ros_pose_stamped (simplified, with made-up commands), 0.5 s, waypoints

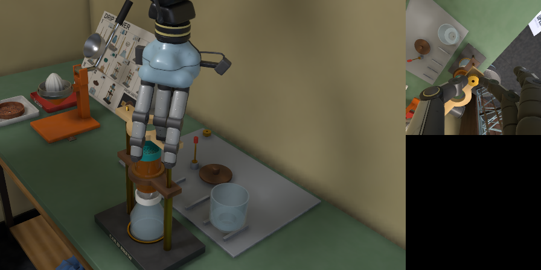R 587 -68 335, 0 0 -100, -46 -89 0, 21, tips 0 -24 176, 30 95 176, 0 21 178, -30 95 176. Base. Camera 448 -808 771, 23 83 -51, 97 -23 6
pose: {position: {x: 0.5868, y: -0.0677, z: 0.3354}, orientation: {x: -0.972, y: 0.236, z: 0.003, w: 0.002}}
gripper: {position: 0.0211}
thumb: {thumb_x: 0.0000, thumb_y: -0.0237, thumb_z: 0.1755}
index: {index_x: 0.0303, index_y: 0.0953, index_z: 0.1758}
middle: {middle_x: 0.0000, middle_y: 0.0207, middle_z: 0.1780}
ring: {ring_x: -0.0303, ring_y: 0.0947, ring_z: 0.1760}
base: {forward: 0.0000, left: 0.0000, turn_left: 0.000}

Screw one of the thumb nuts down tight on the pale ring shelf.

pose: {position: {x: 0.5870, y: -0.0685, z: 0.3371}, orientation: {x: -0.998, y: -0.060, z: 0.002, w: -0.001}}
gripper: {position: 0.0267}
thumb: {thumb_x: 0.0000, thumb_y: -0.0271, thumb_z: 0.1757}
index: {index_x: 0.0303, index_y: 0.0950, index_z: 0.1760}
middle: {middle_x: 0.0000, middle_y: 0.0242, middle_z: 0.1784}
ring: {ring_x: -0.0303, ring_y: 0.0964, ring_z: 0.1759}
base: {forward: 0.0001, left: 0.0000, turn_left: 0.000}
